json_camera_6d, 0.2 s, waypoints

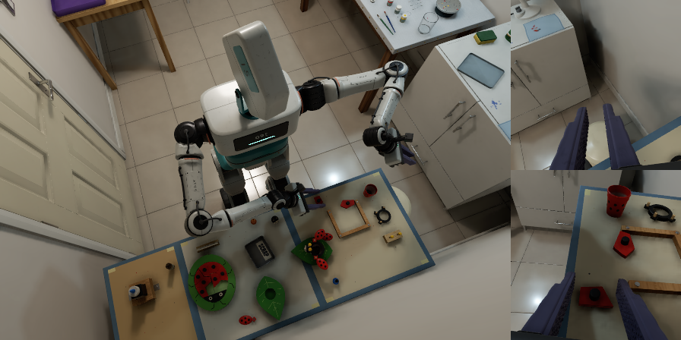R 272 123 1348, 76 4 65, 27 89 -37, 56. L 591 -43 1200, 76 26 60, -2 92 -38, 21. Base. Camera 1339, -3 -38 -92
{"right": {"position": [0.272, 0.123, 1.348], "rotation": [0.588, -0.461, -0.665, 0.271, 0.887, -0.375], "gripper": 0.056}, "left": {"position": [0.591, -0.043, 1.200], "rotation": [0.651, -0.281, -0.706, -0.016, 0.924, -0.382], "gripper": 0.021}, "base": [0.000, 0.000, 0.000]}

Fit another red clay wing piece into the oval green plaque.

{"right": {"position": [0.273, 0.127, 1.357], "rotation": [0.586, -0.462, -0.666, 0.270, 0.886, -0.378], "gripper": 0.056}, "left": {"position": [0.591, -0.043, 1.200], "rotation": [0.651, -0.281, -0.706, -0.016, 0.924, -0.382], "gripper": 0.021}, "base": [0.000, 0.000, 0.000]}
